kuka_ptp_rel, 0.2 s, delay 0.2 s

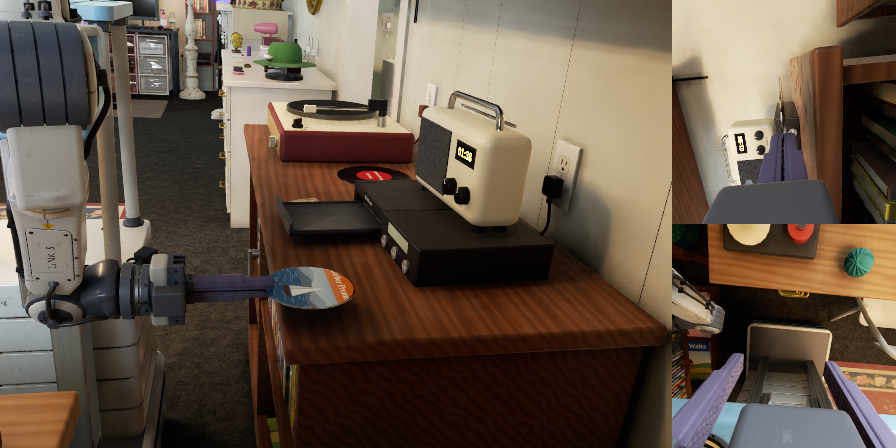R joints -49 3 116 0 60 49, 505 58 311, 0 0 -100, 0 -100 0, 80. L joints 17 90 121 -104 98 120, 484 490 34, -2 100 -1, 0 -1 -100, 1. Torso joints 742. Camera 1166 435 383, -92 19 -35, 18 98 6

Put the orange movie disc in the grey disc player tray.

L: PTP_REL {A1 5.73, A2 -3.81, A3 3.73, A4 -1.20, A5 -3.30, A6 0.58}
L: GRIP(0.0)
